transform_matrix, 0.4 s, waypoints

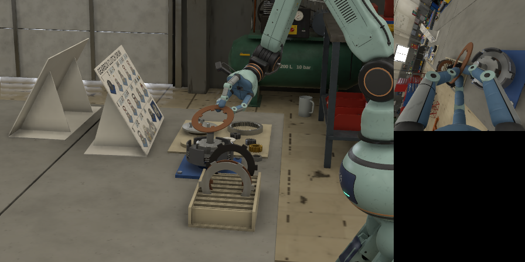R 413 -31 176, 56 72 -40, -22 -34 -91, 7, tips 0 -7 146, 12 7 148, -12 7 147. Base. Camera 548 1740 644, -3 -96 -29, -100 3 1
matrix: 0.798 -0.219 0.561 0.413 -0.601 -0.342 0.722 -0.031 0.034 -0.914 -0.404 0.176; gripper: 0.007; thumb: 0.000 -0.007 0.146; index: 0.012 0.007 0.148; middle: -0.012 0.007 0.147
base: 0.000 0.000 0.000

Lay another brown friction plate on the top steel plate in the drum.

matrix: 0.769 -0.166 0.617 0.414 -0.639 -0.207 0.740 -0.054 0.005 -0.964 -0.266 0.132; gripper: 0.000; thumb: 0.000 0.006 0.139; index: 0.008 -0.003 0.144; middle: -0.008 -0.003 0.143
